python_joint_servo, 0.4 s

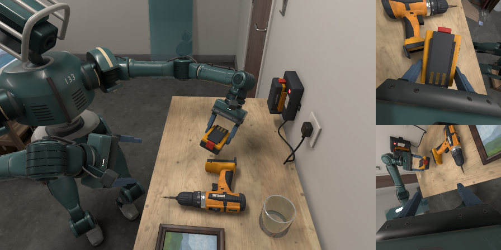R joints 97 13 -74 56 -56 77 18, 558 54 242, -9 76 -65, 42 -56 -71, 90. L joints 82 56 -66 58 110 -99 115, 537 386 106, 2 -54 -84, -95 -28 16, 73. Torso joints 326. Camera 962 -82 695, -60 47 -65, 64 77 -3
right.servo_j([1.692, 0.234, -1.286, 0.977, -0.969, 1.349, 0.313])
right.gripper.move(0.090)
left.servo_j([1.433, 0.981, -1.154, 1.010, 1.925, -1.729, 2.004])
left.gripper.move(0.073)
torso.move(0.326)

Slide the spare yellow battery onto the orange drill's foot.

right.servo_j([1.632, 0.244, -1.233, 0.977, -0.977, 1.368, -0.015])
left.servo_j([1.401, 0.953, -1.148, 1.116, 2.046, -1.690, 2.086])
left.gripper.move(0.064)
torso.move(0.324)
